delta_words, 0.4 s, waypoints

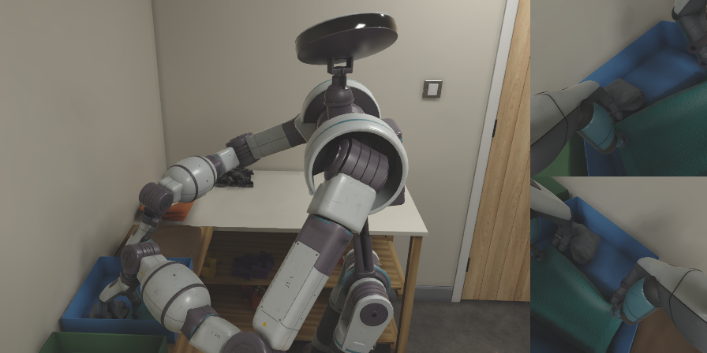R -383 940 1368, 33 94 -1, -94 33 -3, 2, tips 22 41 154, 31 61 154, 7 65 154. L -414 976 1159, 16 99 -1, 98 -16 -10, 30, tips 22 -33 153, 30 -83 154, 5 -84 155. Base. Camera 1815, 0 41 91, 100 0 0

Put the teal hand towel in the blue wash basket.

R right 0 close 2t503537485i497478489m500488494 L right 1 down 8 tipaway 0 open 1t500500500i500500500m500500500
